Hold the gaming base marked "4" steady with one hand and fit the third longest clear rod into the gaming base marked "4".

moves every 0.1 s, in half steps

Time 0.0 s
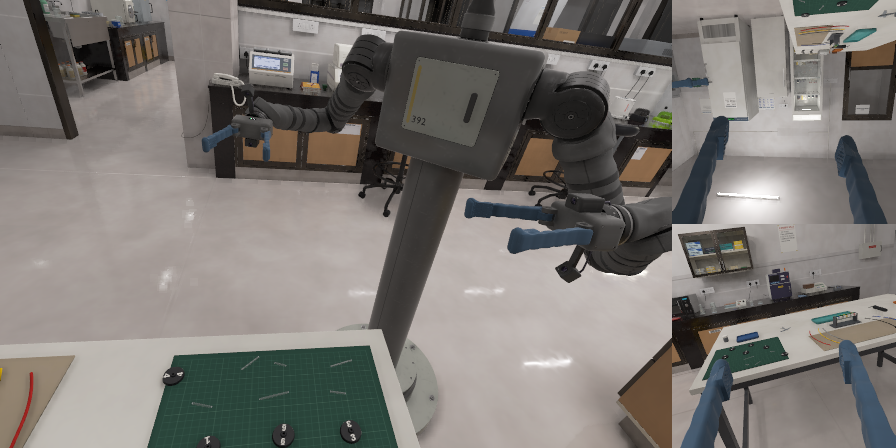C532 R452573434494507400400499506124e509582563 L564559356400507497502479402124e678600409

R500500500500500500493 L500500500500500500494
R503502489 L484504500510502501500
R507504468503498501481 L461510499523506503484
R515508441503496501500 L422518505540514502500
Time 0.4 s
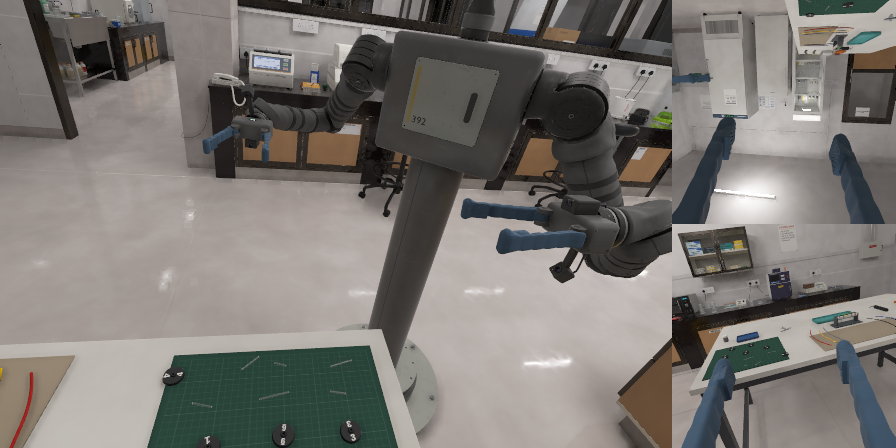C532 R453574432494508400400498506108e508582562 L561560356400506499500486401108e676601408

R521514415505494502473 L382524514558522502487
R525518398506492503500 L353528528567528497500e385528418
R528520390508490502488e377480461 L336530542570532490489e366526417
R529522388509490504500e372480448 L332530560566534483500e358518419
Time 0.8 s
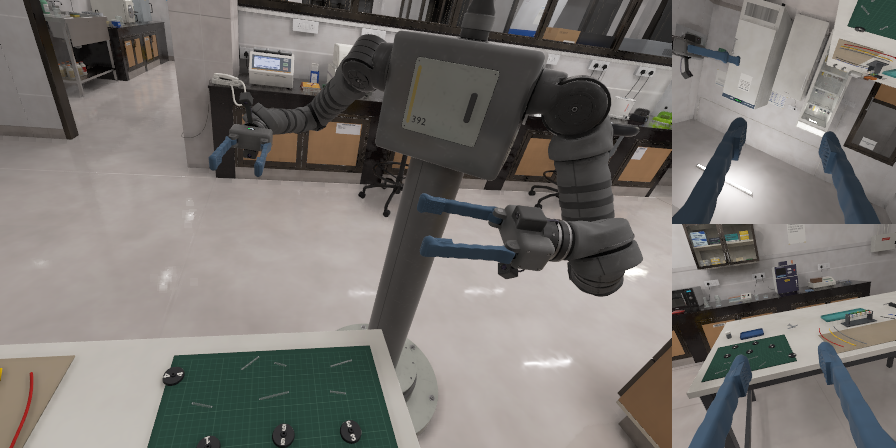C532 R457576416498511401400497501080e493580558 L538565360401504516485521403086e661605396

R528524386511488503487e378490431 L334530573560534476490e357508425
R528526386512488505500e395508415 L339532586553534468500e358498431
R526528387514488504488e414526399 L345536596546534463489e357490438
R524530388514486504500e429536391 L354544607540532457500e360482443
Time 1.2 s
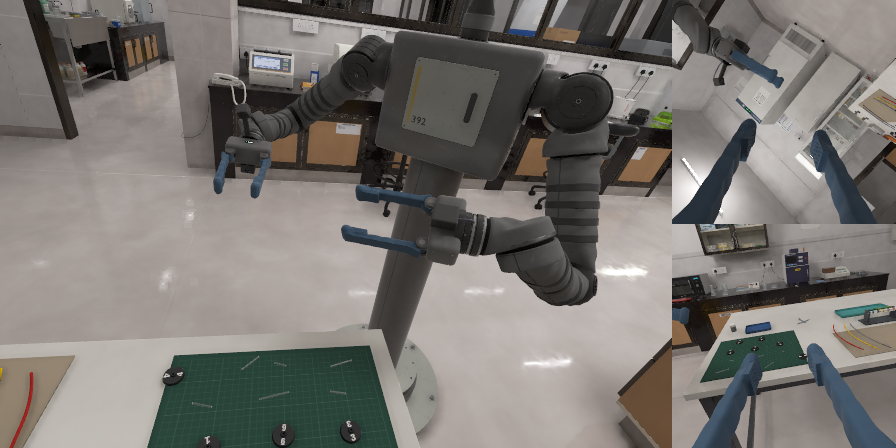C532 R462580398505516401400495494055e476581546 L513570373408511536474551418065e639606384

R522534389515486506487e439538383 L362554614533530449490e361474449
R521536387515484506500e443534378 L372568616527526441500e363464453
R523538386517482506488e448528375 L384584616519522432489e365456456
R521540387519482505500 L398602604508514424500e371448458
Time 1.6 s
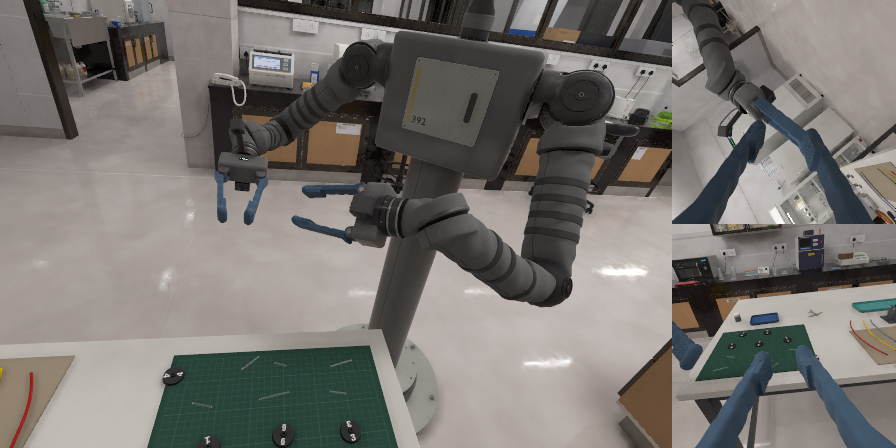C532 R465586381513524404401493485030e468587527 L493580390421531553482570431044e617602377

R522544389519480505487 L414618588498506419490e374438460
R521546390520478507500 L433620556488496417500e382428458
R519550391522476506491 L452610520476486417490e390416456
R517552392523474508500 L472586475468476422500e402400445
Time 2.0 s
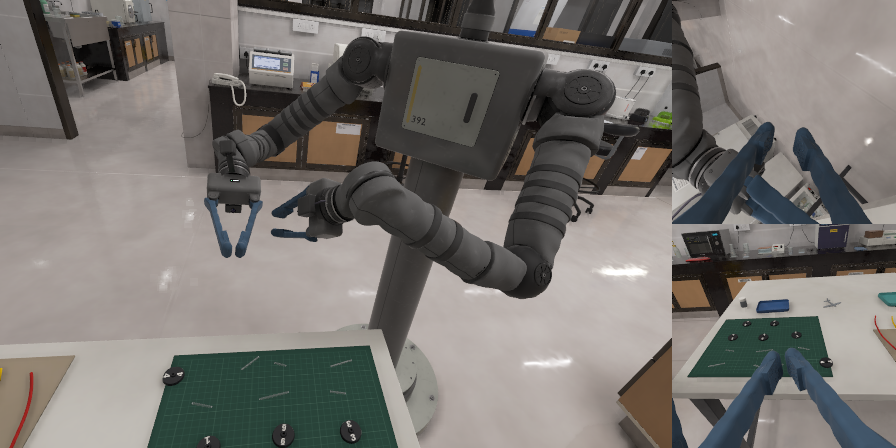C532 R469594363522535409404492473005e462589507 L482599399441564549513568428024e599591370

R515556393525472509495 L486560434458468430496e418372427
R513560396525470509500 L499548393451460438500e438352414
R509562398528468509500 L507548361448456449500e454348418
R505568403531466510500 L512562342449456458500e471360432
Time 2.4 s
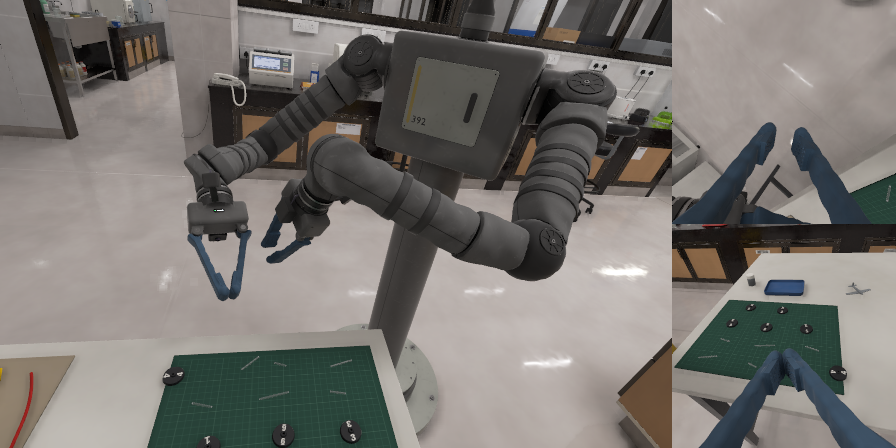C532 R470603347535548419410492457000e459588484 L481607384461590520548538421020e587571358

R502570405534464511500 L516580337452458467500e480388452
R495572413535462513500 L517582339454460475500e484412468
R492568424535462513500 L518572341456462483500e483424478
R488558442530468513500 L516546358459466489500e484430484
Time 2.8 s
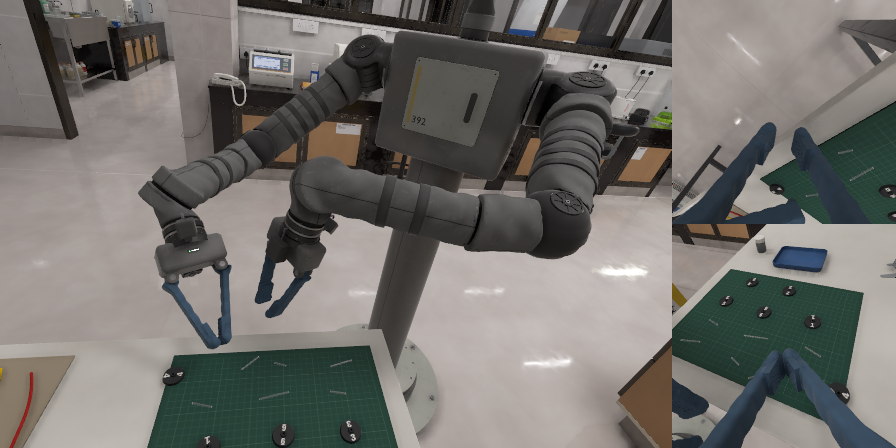C532 R470615333546563438422497438000e460580458 L484620358473596490568512428020e584555352

R488546458524474510500 L516522381467474494500e487442489
R491532475517482506500 L510506416476482495500
R494518485512490505500 L507500448485488497500
hold
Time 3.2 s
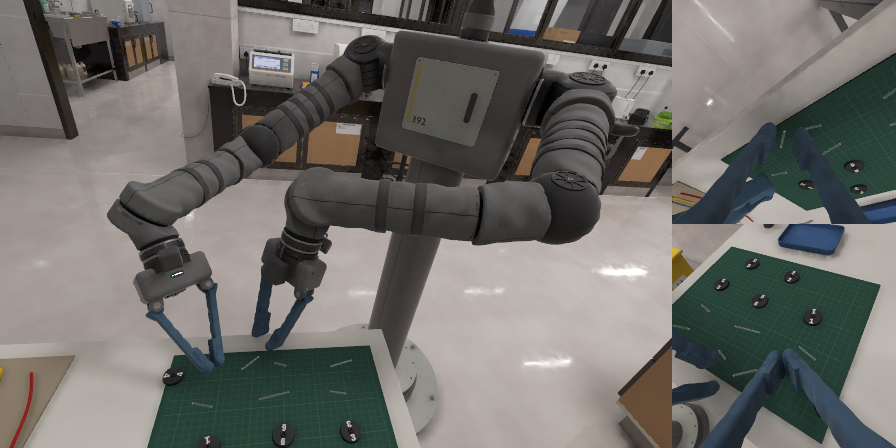C532 R469619329550570449428500430000e464572442 L486621345477594475575501434020e583548350

R498504497
R499502498501500502500
R500502500
L500500500
hold
L500500500500500500497
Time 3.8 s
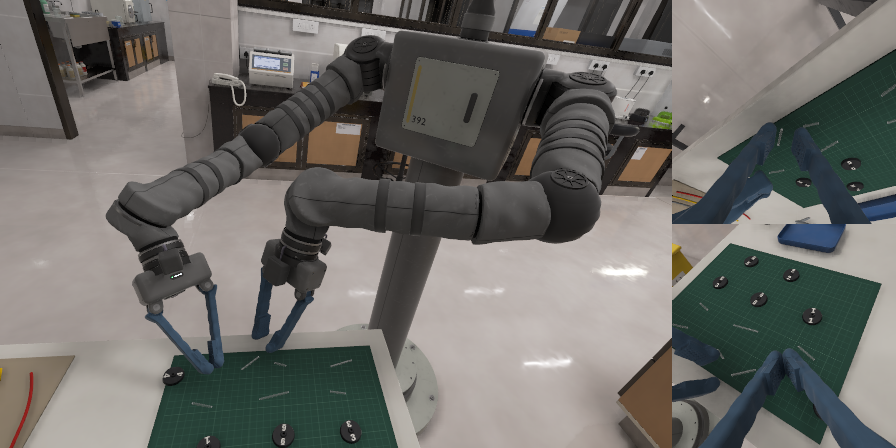C532 R469620329549571449428500430000e465571440 L486621344478594474576500435020e582547350

R504502503 L499502498
R512502505 L496504497500500500493
R523506508 L493508495
R532512512 L489512492500502500497
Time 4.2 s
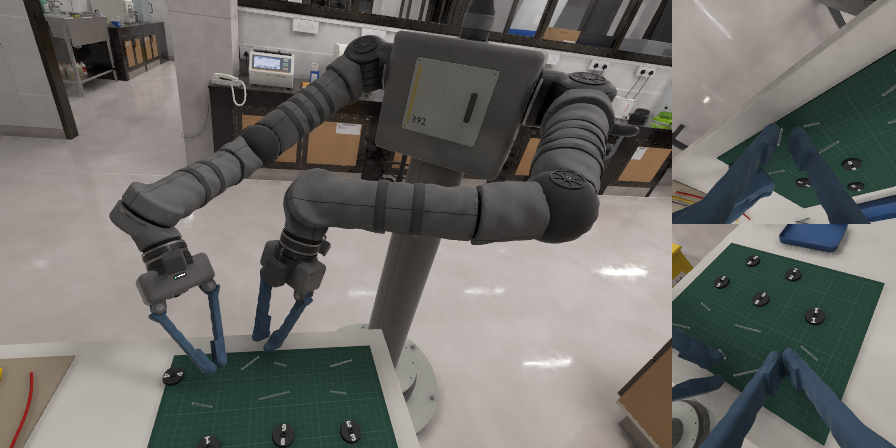C532 R470620329549571449428500430000e464572442 L486622344478594474576500435013e582548351

R537518513 L487516489
R538522515 L487522489
R535522513 L488522491
R529520511 L492520493
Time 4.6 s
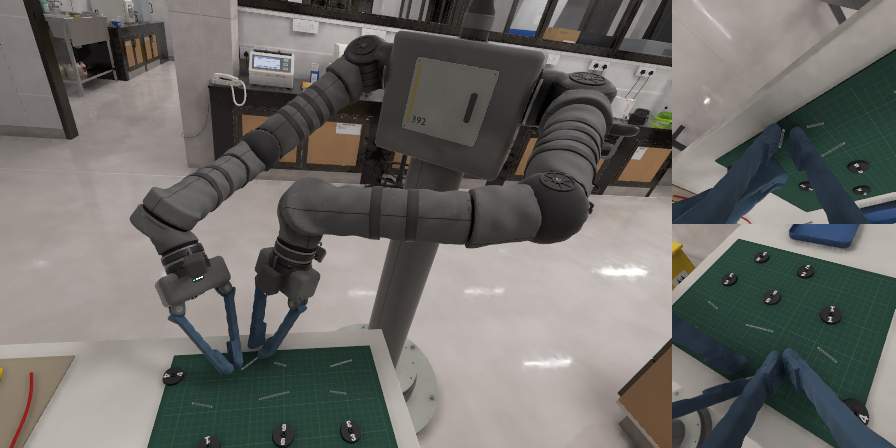C532 R476623332549571449428500430000e465576446 L484625343478594474575500434010e580549352

R520516507 L494514494
L496510497
hold
R503502501
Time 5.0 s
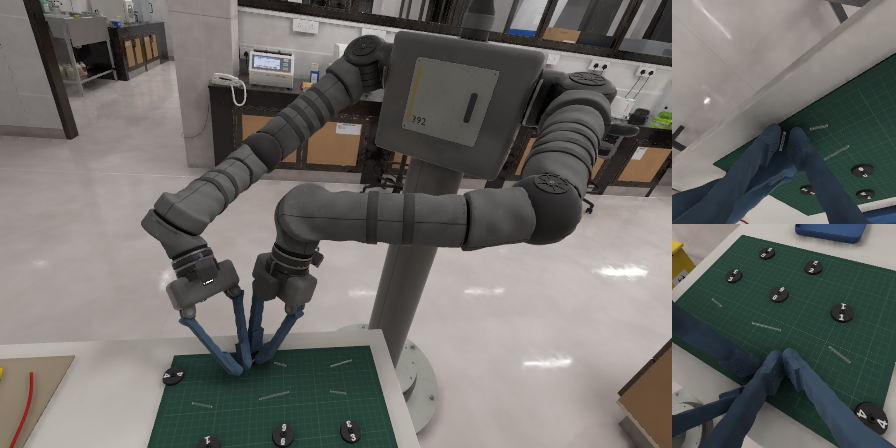C532 R478625333549571449428500430000e465578447 L483627342478594474575500434010e579551353

hold
hold
R500500500
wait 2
R500502500
R500504500
R502506499
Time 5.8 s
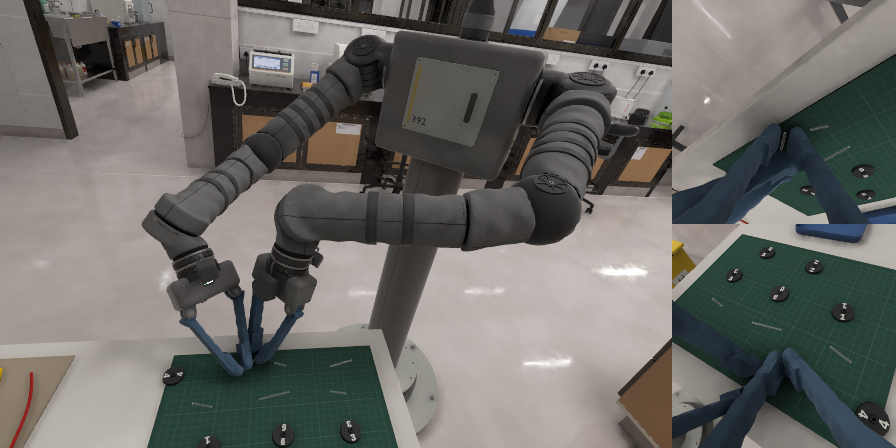C532 R479626333549571449428500430000e465578447 L483627342478594474575500434010e579551353

R500508500
R499508498 L499500498
R496506497 L498500497
L498500497502500499500
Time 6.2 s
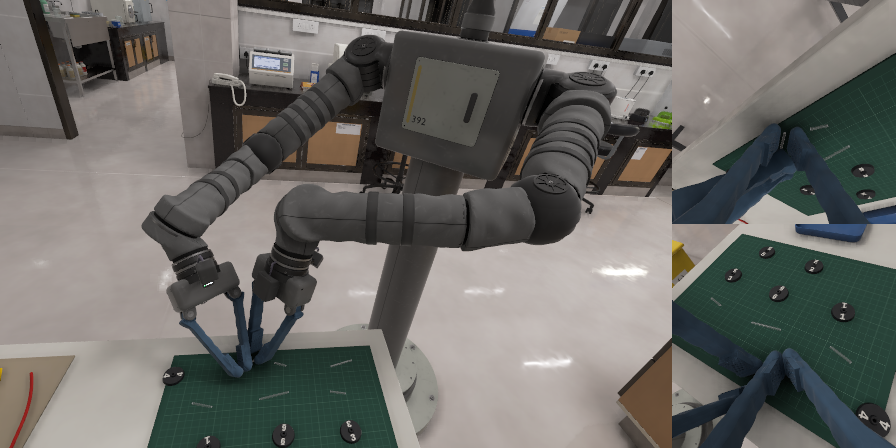C532 R478626332550571449428500430000e465578447 L483627342478594474575500434010e579551353

R496506497 L498500497
R498506497 L498500497
L497500495
hold
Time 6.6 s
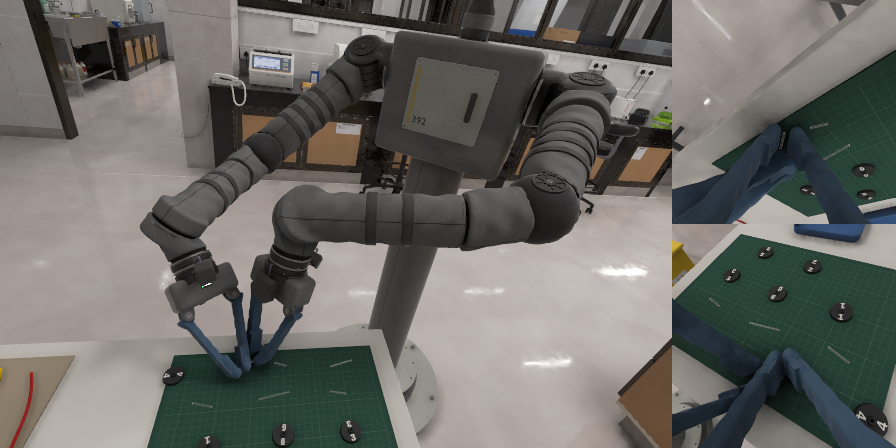C532 R478626332550571449428500430000e466578446 L482627341478594475575500434010e579551353

hold
hold
R500504500 L499500498501500502504
R500502500
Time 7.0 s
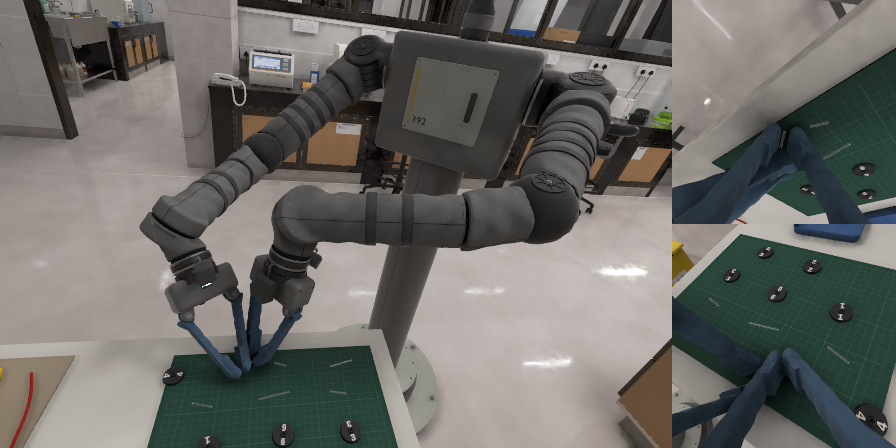C532 R478626332550571449428500430000e466578446 L482627341478594475575500434010e579551354

R501498502
R501494502 L500498500
R502488503 L500496500
L500494500
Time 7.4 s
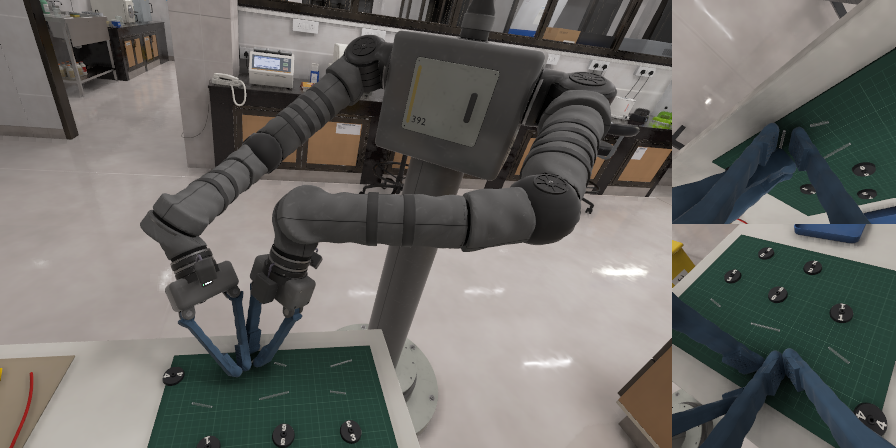C532 R478625332549571449428500430000e465577446 L482626341477594475575501434014e579551353

hold
hold
L500500500
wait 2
R483478507 L516478491
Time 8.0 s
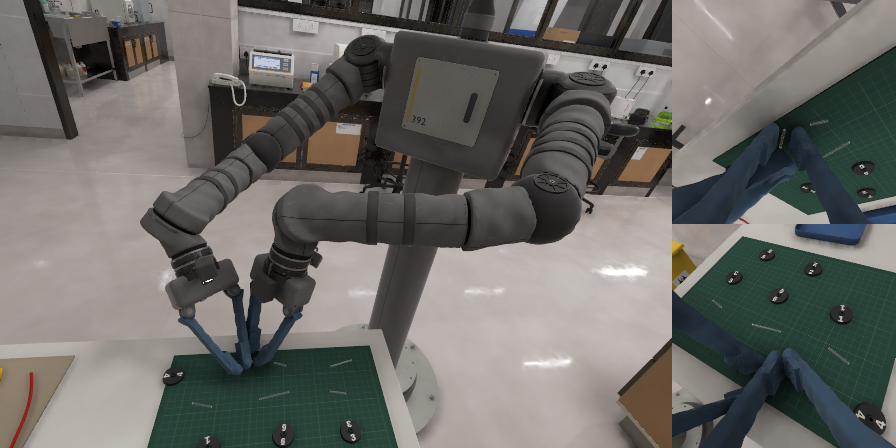C532 R478625332549571449428500430000e465577447 L482626341477594475575501434014e579550353

R461456517 L536454482499500498504
R426438532 L566428467
R406440537 L583424465499500498506
R422466512 L549462493
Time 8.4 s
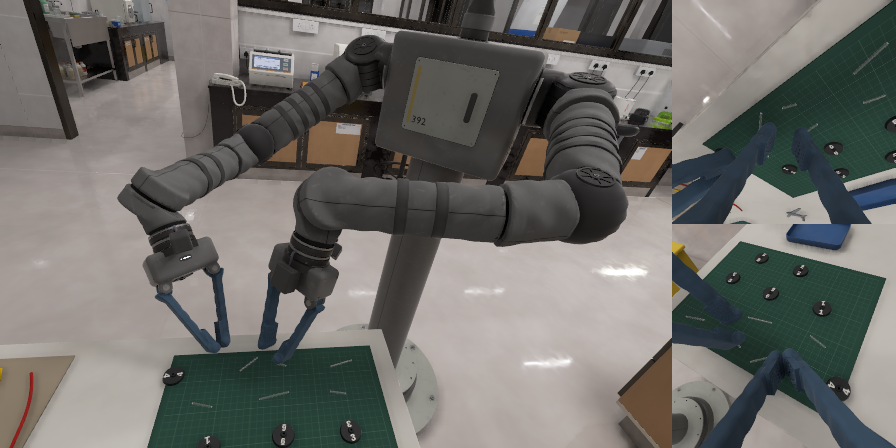C532 R467616337549571449428500430000e460574449 L492616336477594474575500434020e587545347

R458496478 L498506529500498500500
R499520457500498500500 L459534550
R520528454 L450538549
R525522467 L461524533
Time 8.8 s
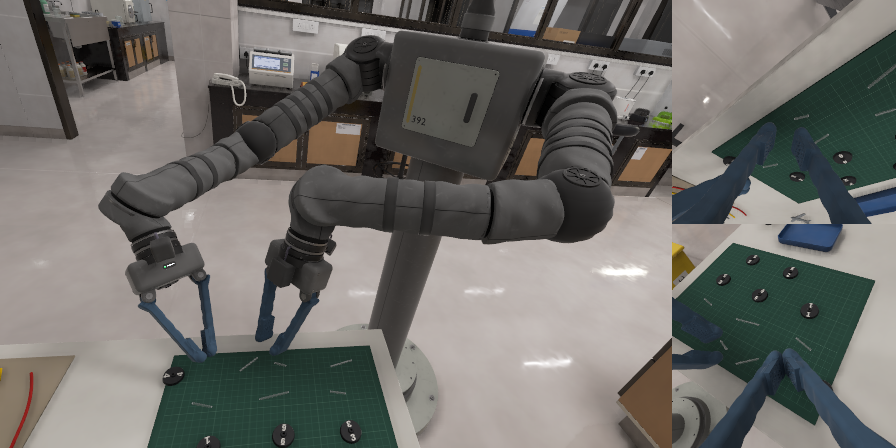C532 R466618331550570450429500430000e462570443 L487620343478594474576500435020e585546349

R520514479 L477514520
hold
L496502505
hold
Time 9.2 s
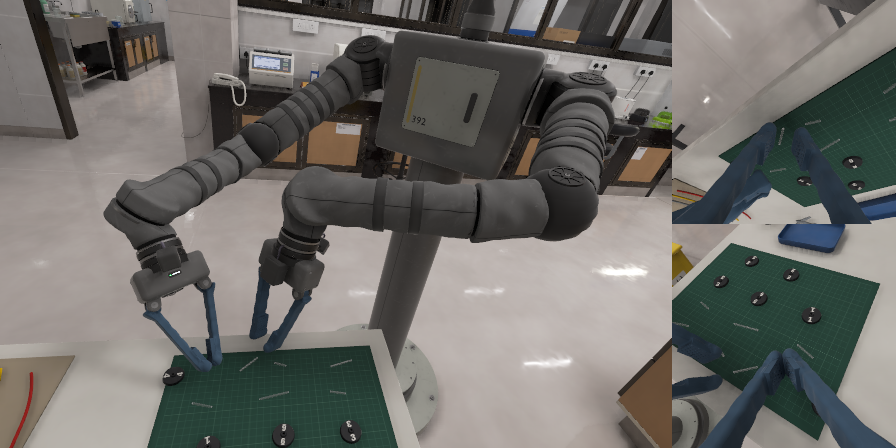C532 R468619329550571450429500430000e464570441 L485621344478594474576500435020e581547351

L498500501
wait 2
R507502501 L498502497500502500497
R515504503 L495504496500502500493
R529510507 L493510492
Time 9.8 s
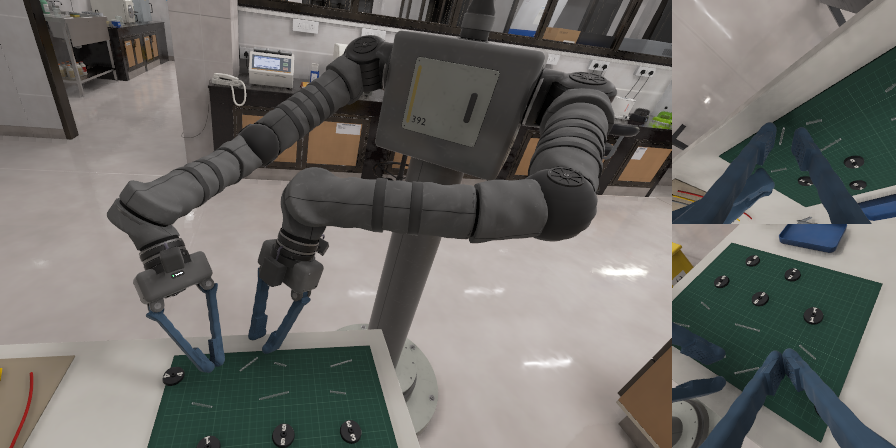C532 R469620329549571450429500430000e464571441 L485621344478594474576500434020e581547351

R537516509 L491516489500500500490
R540522510 L490520487
R540524510 L490524487500500500500
R532522507 L491522492
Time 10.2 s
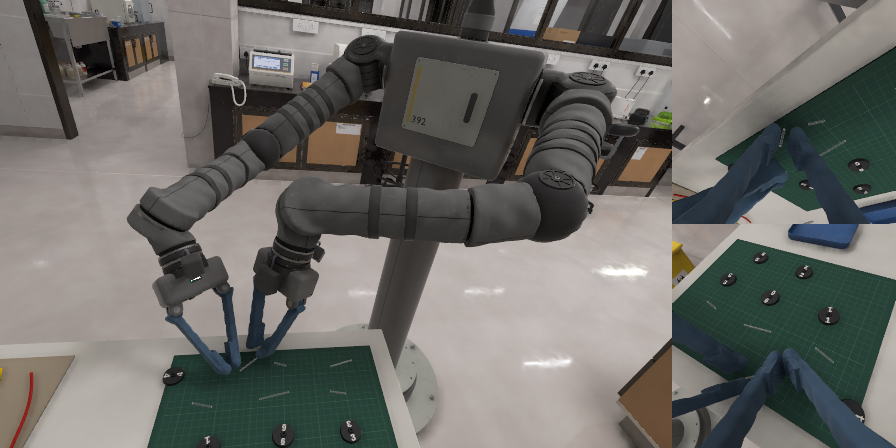C532 R475623331549571450429500430000e465575444 L483625342478594474575500434010e580549352

R526520506 L493520492
R516514505
R511508503 L498508497
hold
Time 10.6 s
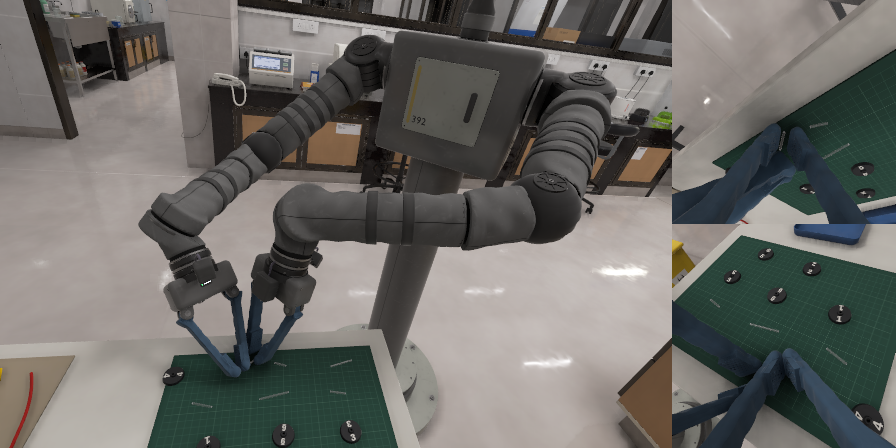C532 R478625332549571449429500430000e465577446 L482627341478594474575500434010e579550353

hold
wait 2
R500504500
R500508500499502498500
R500510500
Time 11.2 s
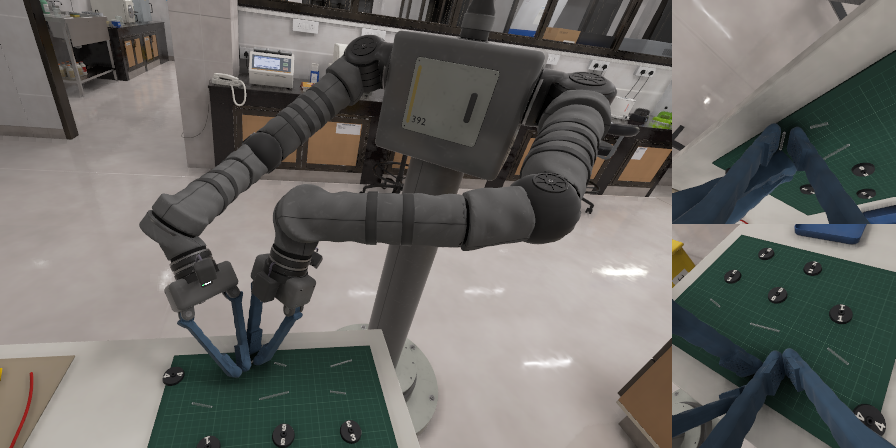C532 R478626332549571449429500430000e465577446 L482627341478594474575500434010e579550353

R500510500
R499508498500500500500 L499500498
L498502497500502500500
R496506497 L495502496
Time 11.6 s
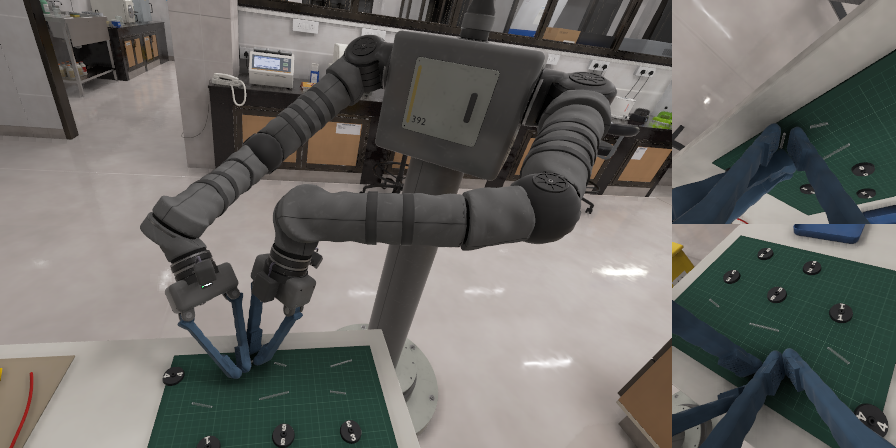C532 R478626332550570449428500430000e466578446 L482627341478594474575500434010e579550353

R495506496
L495500496
hold
hold
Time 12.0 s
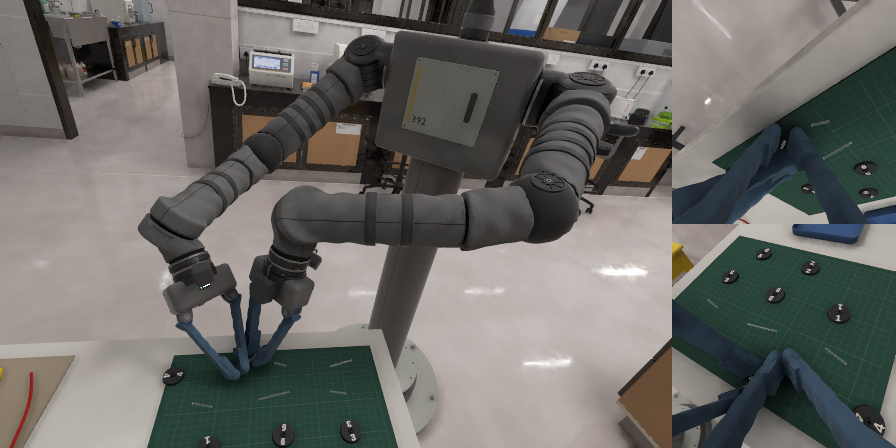C532 R478626331550570449428500430000e466577445 L482627340477594474575500434010e579550354

L497500499
hold
hold
hold
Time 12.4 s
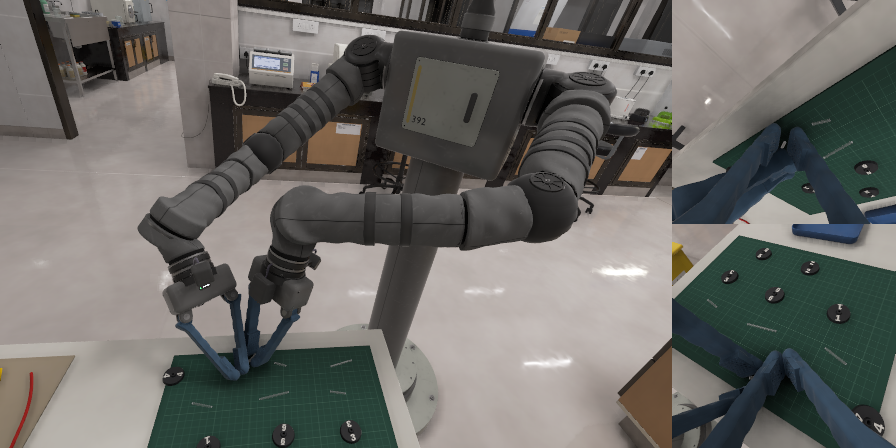C532 R478626331550570449428500430000e466577445 L481627340477594474575500434010e578550354

hold
L500500500500500500490
hold
hold
hold
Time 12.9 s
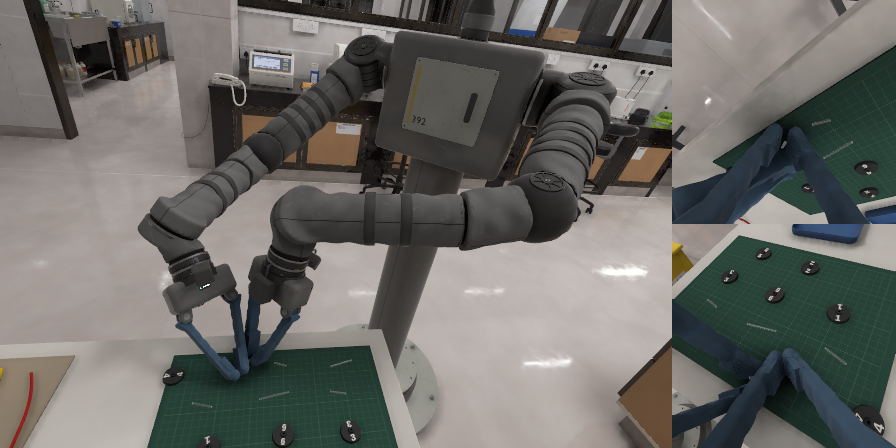C532 R478626331550570449428500430000e466577445 L481627340477594474575500434006e578550354

hold
hold
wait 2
R497496499
R493486495500500500510
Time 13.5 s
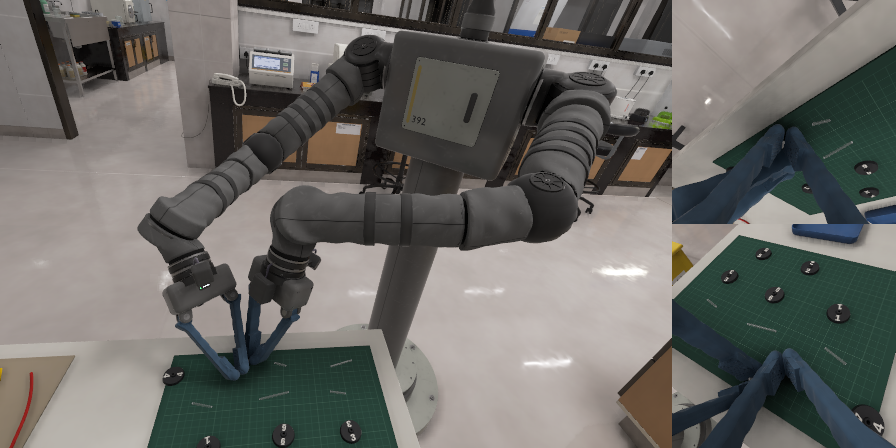C532 R477626331550570449428500430000e466577445 L481627340477594474575500434001e578550354

R477474492 L504494503
R463462491500500500513 L508484507
R458466498497504499500 L512466514
R463474507494510497503 L513450515501496502500
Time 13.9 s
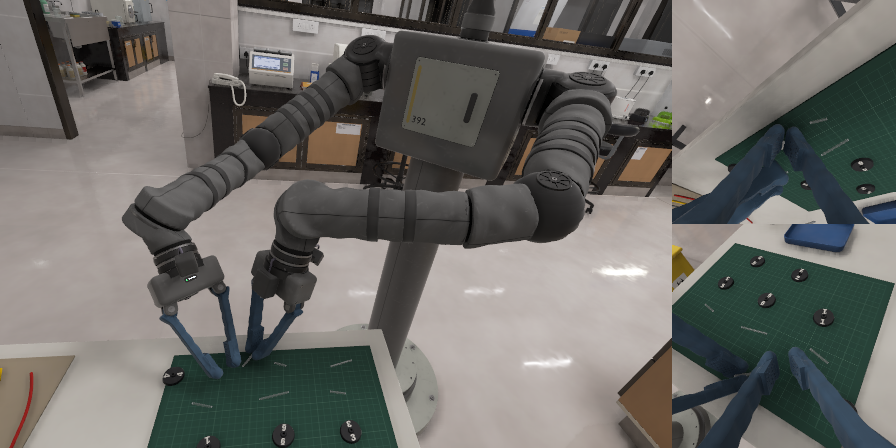C532 R473622330550570449428500431013e465574443 L482625341477594474575500434001e579549353

R471486514491514496500 L504448511511476508500
R475490516490514494503 L492458502524454514500
R477492515489514492500 L482466496533438518500
R477492515489514492504 L475472493536430523500
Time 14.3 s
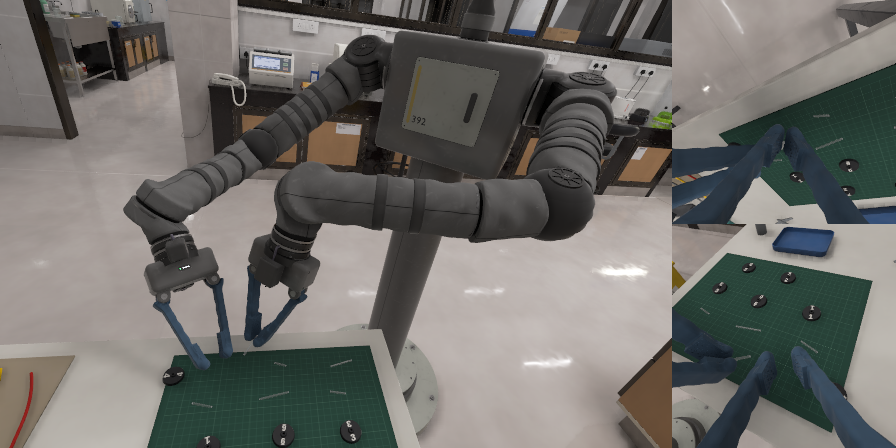C532 R469620332547566442423499436019e462577450 L482617342476595479586510449001e581547351

R478494514487514493500 L473474492537426525500
R478494514487514493503 L472478491537426525500
R478496510487516493500 L471478489537426525500
R478498510489516492503 L469480490539426524500
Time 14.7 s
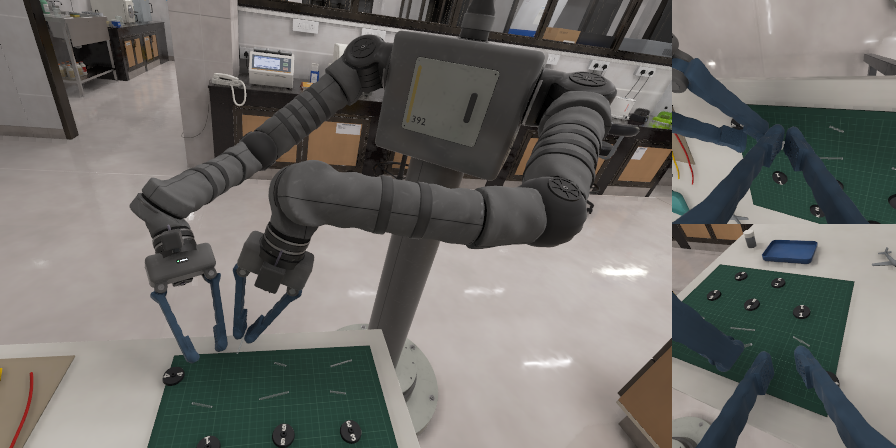C532 R465619334545560434418498442026e461580457 L478614341470594487595529490001e581551352

R479498507490516494500 L468482488537424525500e498520508
R478498506490514494503 L465484487539424524500e498518508
R481500504488514495500 L464484486537424525500
R480502502487514493503 L464484486537426525500
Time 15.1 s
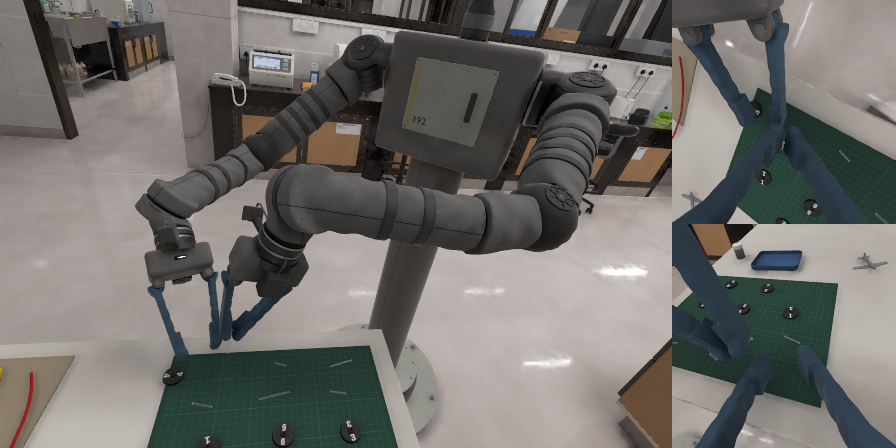C532 R462618335540554426413497450035e461583462 L472610339460592493583539541001e580554354

R480504502487516493500 L463488487537426525500e497524511
R479504500487516493503 L462488485537426525500e497518511
R480506497487516493500 L459490484537426525500e493518513
R482506496489516492500 L459492484537424525500e494512510
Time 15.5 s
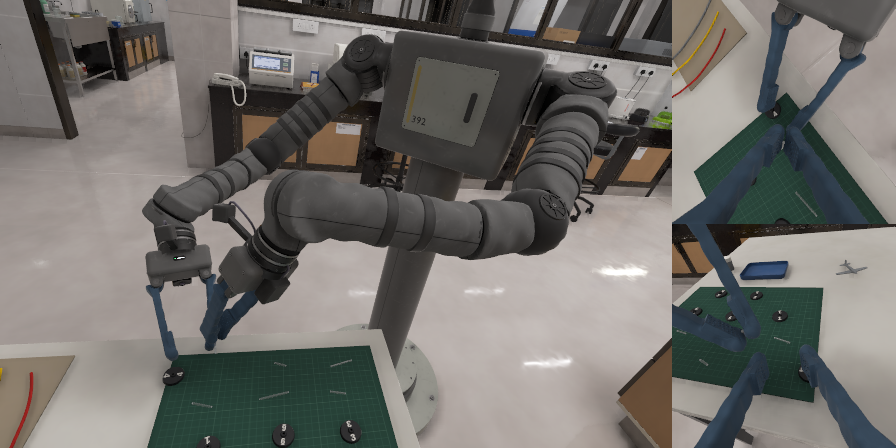C532 R458619335536548420409498458038e463587466 L466609336451587493553536576001e580557356

R483508494489516492500 L459494484537424525500e492516514
R483508494490514494500 L458496482537424525500
R483510491488514495500 L457498481537426525500
R482512489488516495503 L455498482537426525500
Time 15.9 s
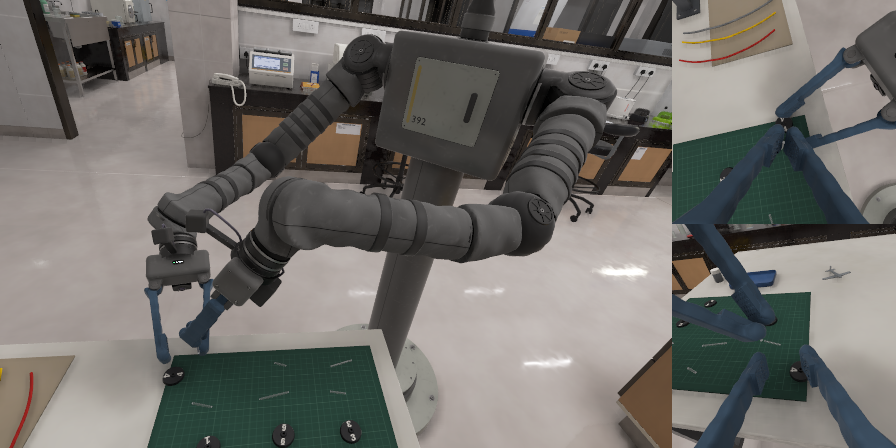C532 R456620334531542415406499465038e465590467 L459608333444582488513523596001e578560358

R484514488488516495503 L457500481536428523500
R485514490490514494503 L459502484533432523500
R488510491491512496500 L466502485527444519500
R492508493494508497500 L474502490520456516500
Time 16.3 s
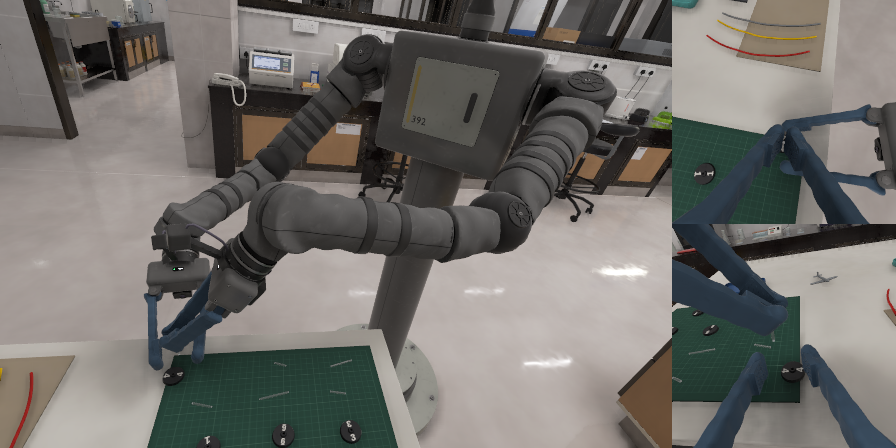C532 R454622332526536410404500472041e469593467 L453608331440578482477505597001e573563364

R494506494496506497500 L482502492513472511500
L490502494507484505500
L496500497504492503500
L498500501
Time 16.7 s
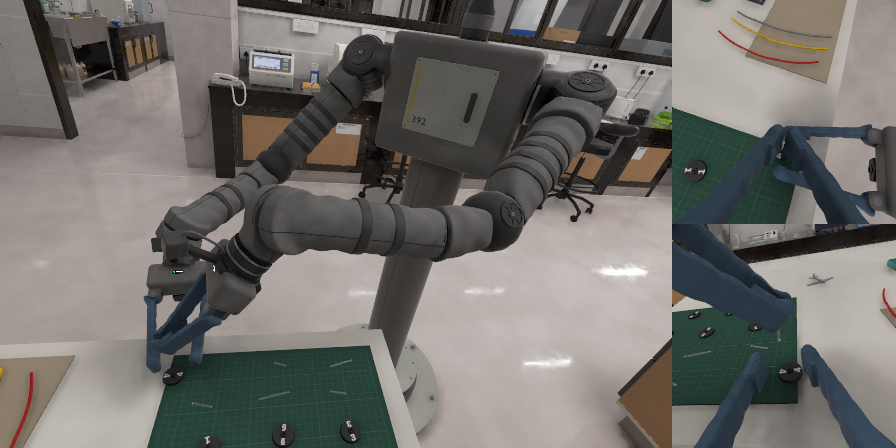C532 R453623332525535410403500474041e470594467 L451608330439576479467499595001e571564366

hold
hold
hold
R497504490501500493496
R495508482500500488493 L503500501
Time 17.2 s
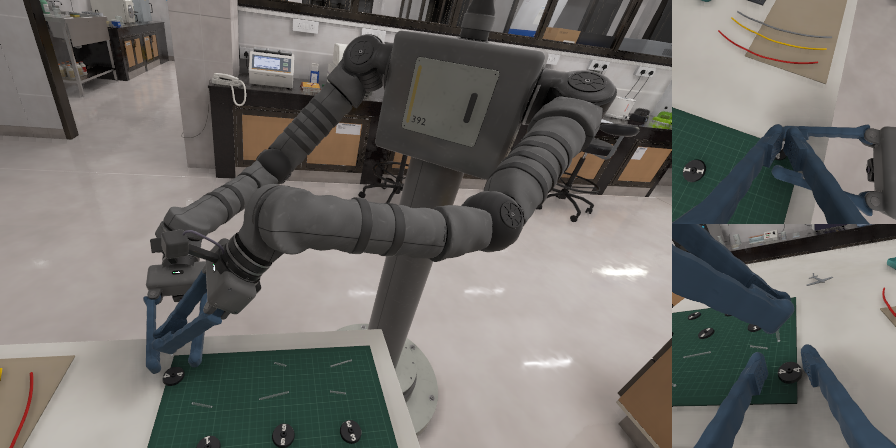C532 R453623331525535410403502474041e470594467 L451608330439576479467499594001e571564366

R496512481500500488500
R499516489501500493490 L504500500
L504500500
R499508498501502497497
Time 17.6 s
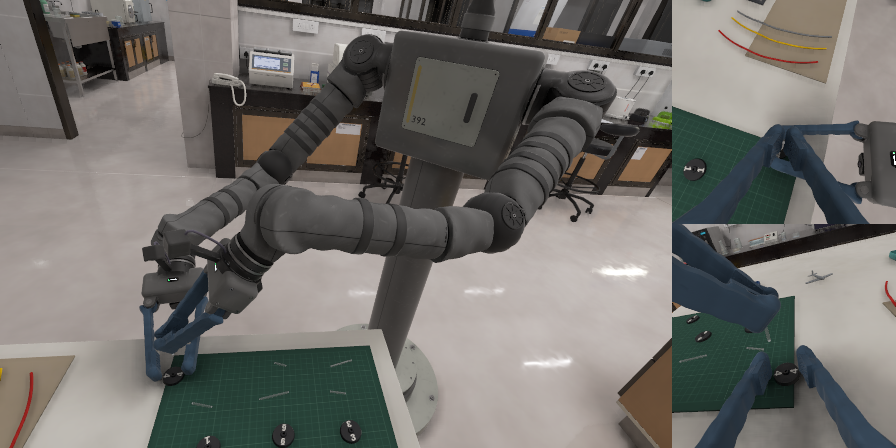C532 R452625329526534410404506474028e471593463 L452608330439576479467499595001e572565366

L504502500
hold
R500500500502500499500 L504500500
R502500499 L504500500
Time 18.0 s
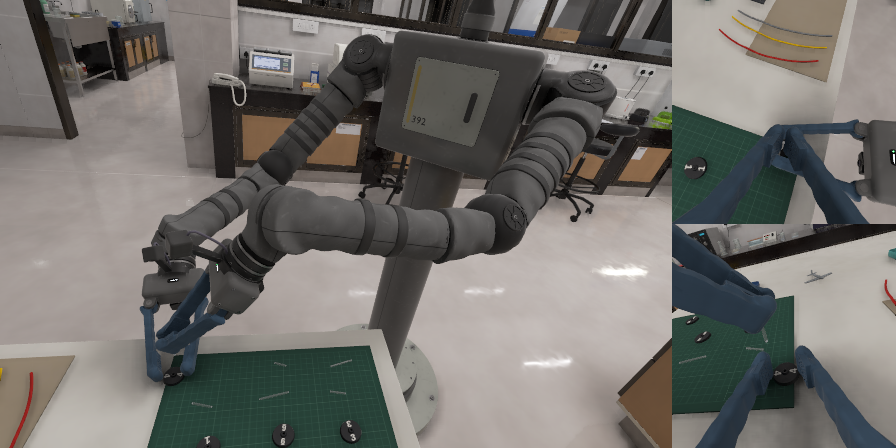C532 R452625329526534410404507475028e471594463 L452608330439576479467499594001e572565365

R505500502
R512500500 L503500501
R515500503498500508500 L503500501
R517498502496500514507 L504500500
